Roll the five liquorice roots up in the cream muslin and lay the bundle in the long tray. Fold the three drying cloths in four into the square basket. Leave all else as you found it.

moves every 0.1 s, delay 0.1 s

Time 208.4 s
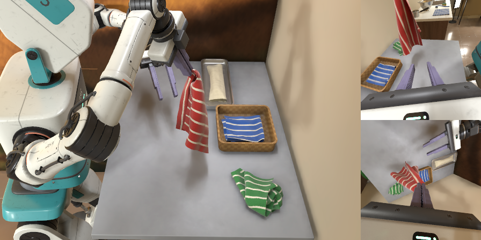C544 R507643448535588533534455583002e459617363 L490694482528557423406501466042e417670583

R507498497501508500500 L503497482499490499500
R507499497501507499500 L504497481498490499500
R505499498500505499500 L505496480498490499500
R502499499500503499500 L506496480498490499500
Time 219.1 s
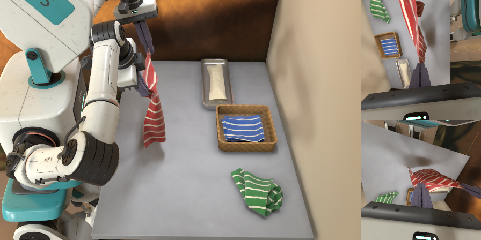C544 R475664450522590537492464593002e460624353 L476664505524597500403524501002e431632566

R503521500500500507500 L510510500e499499501
R505521500500500507500 L511512500
R509520500500500506500 L511513501
R513517500500500505500 L513512501
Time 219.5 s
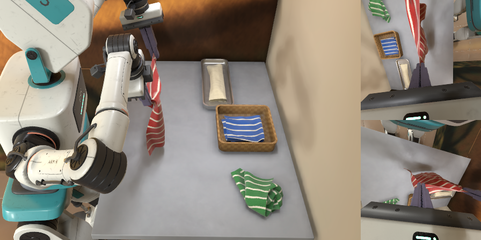C544 R476673451513592537496463593002e463628353 L480668505524597500403524501002e431631566

R515515500500500504500 L514511500
R516513500 L515510500
R516510500 L516509500
R517508500 L517508500
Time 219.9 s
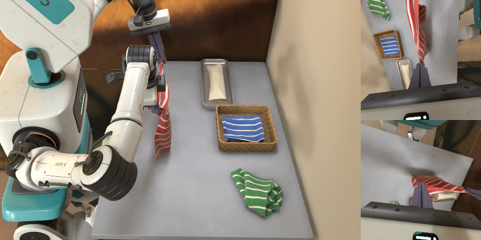C544 R483680450507593537498463593002e467633353 L486673505524597500403524501002e434634566

R518508500500500500500 L518508500
R519508500 L519508500
R519508500 L518509500
R517508500 L517509500
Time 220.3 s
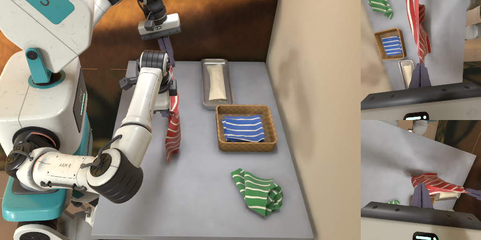C544 R492684450507593537498463593002e470637354 L495677505524597500403524501002e439636564

R516509500e502503502 L517509500
R516510500 L517510500e506501495
R516510500 L516510500
R516511500 L515510499
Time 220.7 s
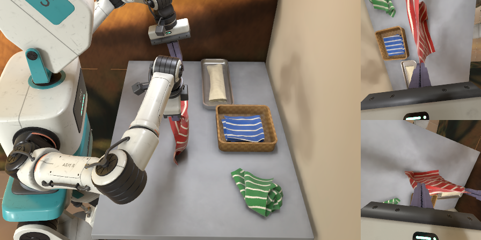C544 R498687450507593537499463593002e471638355 L501681505524597500403524501002e441637562

R515511500 L515512500
R515512500 L515513500
R515512500 L515512500
R514514500 L514513500
